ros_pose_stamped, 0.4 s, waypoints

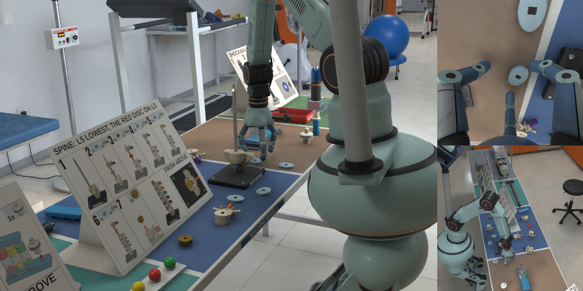R 310 -208 33, -1 0 -100, 42 91 0, 71, tips 0 -44 146, 38 22 147, -38 22 147. Base. Camera -329 1204 590, 46 -83 -32, -88 -47 -5
pose: {position: {x: 0.3105, y: -0.2076, z: 0.0331}, orientation: {x: -0.215, y: -0.977, z: -0.001, w: 0.004}}
gripper: {position: 0.0712}
thumb: {thumb_x: 0.0000, thumb_y: -0.0437, thumb_z: 0.1463}
index: {index_x: 0.0377, index_y: 0.0217, index_z: 0.1465}
middle: {middle_x: -0.0377, middle_y: 0.0217, middle_z: 0.1465}
base: {forward: 0.0000, left: 0.0000, turn_left: 0.000}

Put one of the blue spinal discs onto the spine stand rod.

pose: {position: {x: 0.3102, y: -0.2084, z: 0.0117}, orientation: {x: -0.218, y: -0.976, z: -0.001, w: 0.004}}
gripper: {position: 0.0713}
thumb: {thumb_x: 0.0000, thumb_y: -0.0440, thumb_z: 0.1463}
index: {index_x: 0.0382, index_y: 0.0215, index_z: 0.1466}
middle: {middle_x: -0.0382, middle_y: 0.0216, middle_z: 0.1466}
base: {forward: -0.0001, left: 0.0001, turn_left: 0.000}
